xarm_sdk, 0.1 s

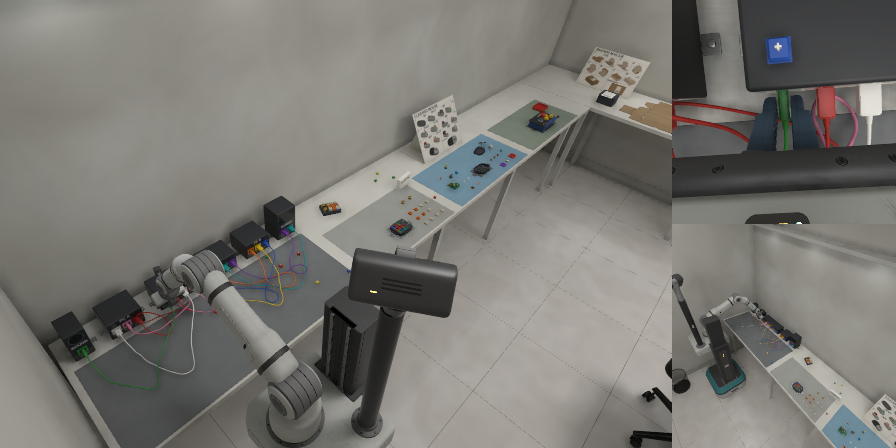R 77 -726 48, 0 -42 -91, -100 0 0, 12. Base. Camera 422 421 1419, -56 -50 -66, -70 71 6
arm.set_servo_cartesian([77.0, -726.0, 48.0, 179.7, -24.7, -89.8])
arm.set_gripper_position(93)
base.move(0.0, 0.0, 0.0)

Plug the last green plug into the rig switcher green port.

arm.set_servo_cartesian([77.0, -725.9, 48.5, 179.7, -24.8, -89.8])
arm.set_gripper_position(153)
base.move(0.2, 0.0, 0.0)
